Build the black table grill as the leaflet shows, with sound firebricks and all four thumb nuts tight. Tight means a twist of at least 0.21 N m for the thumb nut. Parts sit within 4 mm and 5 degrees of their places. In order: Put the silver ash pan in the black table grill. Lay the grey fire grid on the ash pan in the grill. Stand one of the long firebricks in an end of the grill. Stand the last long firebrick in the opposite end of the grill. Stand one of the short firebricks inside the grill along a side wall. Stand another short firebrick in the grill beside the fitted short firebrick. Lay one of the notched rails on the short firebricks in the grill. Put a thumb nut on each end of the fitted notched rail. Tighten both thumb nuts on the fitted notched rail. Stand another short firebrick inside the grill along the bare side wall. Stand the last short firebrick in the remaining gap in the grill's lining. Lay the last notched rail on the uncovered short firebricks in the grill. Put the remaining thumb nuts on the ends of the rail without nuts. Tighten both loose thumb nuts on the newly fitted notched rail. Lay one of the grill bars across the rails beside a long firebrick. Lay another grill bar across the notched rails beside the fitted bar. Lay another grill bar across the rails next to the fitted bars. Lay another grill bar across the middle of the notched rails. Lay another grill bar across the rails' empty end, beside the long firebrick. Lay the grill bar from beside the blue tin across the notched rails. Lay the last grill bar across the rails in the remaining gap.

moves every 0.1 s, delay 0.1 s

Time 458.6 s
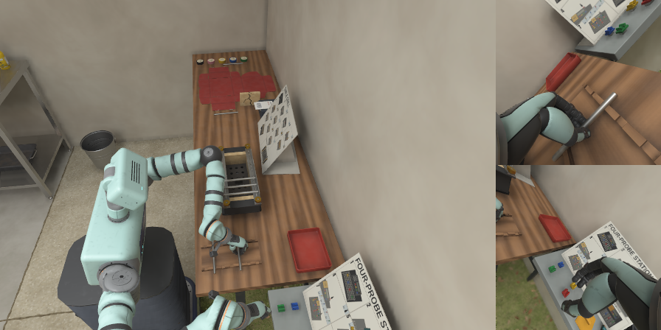C546 R508745327500600500591500541033t513517605i520562605m505562606e427710275 L494788404500600500401500487006t513471604i517453606m503452606e465717471

L498468503500508500500
L499456507501512500500
L499451513501517500500
L499455525501521500500
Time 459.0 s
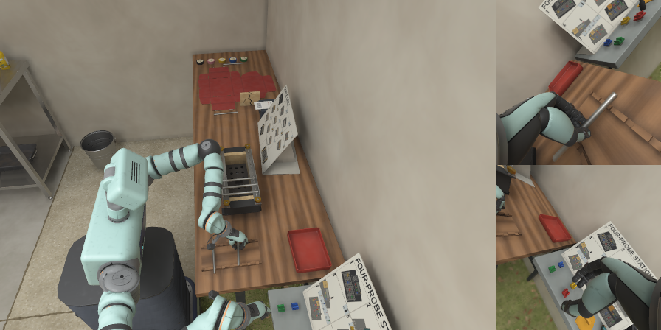C546 R508745327500600500591500541033t513517605i520562605m505562606e427710275 L493777405500600501400500499006t513471605i517453606m503452606e462711477

L499463537501523500500
L499471545501524500500
L498477549501524500500
L498482551502524500500
